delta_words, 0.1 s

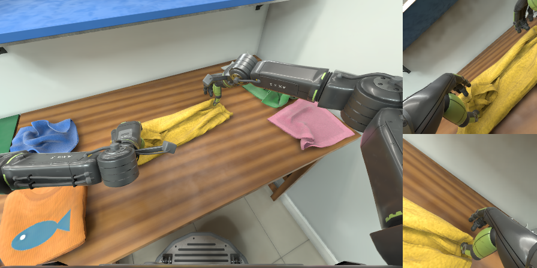R 43 451 537, -10 99 4, -42 -8 90, 46, tips 15 22 124, 21 94 125, 4 73 125, -13 91 121, -27 80 110. L -194 447 321, -10 94 33, 28 34 -90, 51, tips 15 -19 124, 21 -95 126, 4 -75 125, -12 -93 122, -27 -83 110. Base. Head 0 52. Camera 486, 0 78 62, 100 0 0

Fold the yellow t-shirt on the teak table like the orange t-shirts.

R up 1 close 1t500500500i500500500m499500500r500500500l500500500 L up 1 near 1 tipaway 0 close 1t501501500i500500500m500500500r500500500l500500500 B500500500 E501500
